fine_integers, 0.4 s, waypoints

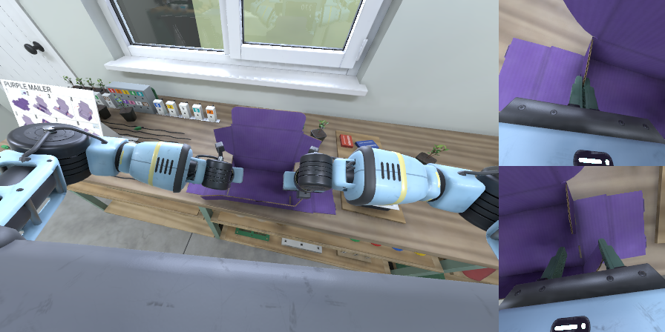R 467 -130 69, 37 -5 -93, -3 -100 4, 60. L 525 108 43, 59 -1 -81, -2 -100 0, 2. Base. Head 5 52. Camera 162 6 560, 62 5 -78, 9 -100 0
46712,-12988,6929,30432,-301,5833,6033,52542,10814,4280,29851,-260,9748,195,0,0,0,854,9015

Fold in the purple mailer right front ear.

46654,-12947,6976,30519,-337,5784,6034,52693,10827,4062,29851,-242,9765,0,17,-13,2,856,9014
